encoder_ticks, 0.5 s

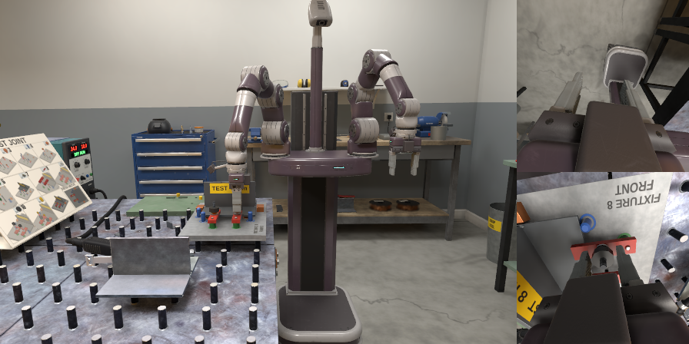R joints 21 19 37 93 -1 30 -114, 408 -326 129, 1 -1 -100, 100 6 1, 44. L joints 15 -14 45 107 0 43 -17, 329 262 231, -1 0 -100, -3 -100 0, 65. Torso joints 685. Base. Camera 1570 -211 481, -98 -3 -19, -3 100 -2
2291,2268,2465,3111,2039,2388,749,44,2223,1888,2556,3266,2050,2536,1851,65,685,0,0,2048

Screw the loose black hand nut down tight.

2295,2270,2462,3113,2046,2387,168,24,2223,1888,2556,3266,2049,2536,1852,65,685,0,0,2048
